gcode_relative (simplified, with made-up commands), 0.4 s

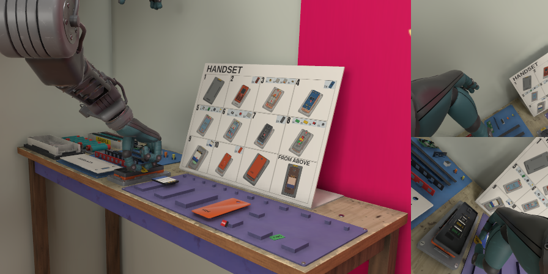R 233 -183 27, 1 -15 -99, 100 -2 2, 3, tips 18 33 106, 18 59 107, 7 44 68, -10 41 61. L 340 -21 445, 0 0 -100, -100 0 0, 96, tips 15 12 123, 21 -106 124, 4 -106 125, -13 -107 122. Base. Camera -343 -997 296, 68 71 -18, 73 -69 2

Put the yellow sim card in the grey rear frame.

T1 G91 G1 X8.8 Y24.2 Z5.1 A-10.4 B0.4 C0.9 S0.1
